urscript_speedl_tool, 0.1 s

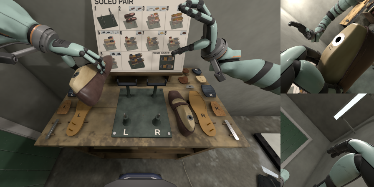R 100 88 272, -100 6 0, -6 -100 0, 81, tips 13 -10 103, 18 89 104, 3 90 105. L -155 192 247, 32 95 0, -95 32 1, 46, tips 13 -12 105, 17 -69 105, 3 -72 105. Base. Head 0 33. Camera 415, 0 77 64, 100 0 0

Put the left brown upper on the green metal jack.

speedl(in_tool([-0.001, 0.009, 0.016, -0.20, 0.02, 0.02]), a=5) # right
rq_move(0) # right
set_thumb([0.000, 0.000, 0.000]) # right
set_index([0.000, 0.000, 0.000]) # right
set_middle([0.000, 0.000, 0.000]) # right
speedl(in_tool([-0.035, -0.095, -0.080, 0.68, -0.01, 0.01]), a=5) # left
rq_move(157) # left
set_thumb([0.000, 0.000, 0.000]) # left
set_index([0.000, 0.000, 0.000]) # left
set_middle([0.000, 0.000, 0.000]) # left
set_base([0.000, 0.000, 0.00])
set_head([0.00, 0.00])
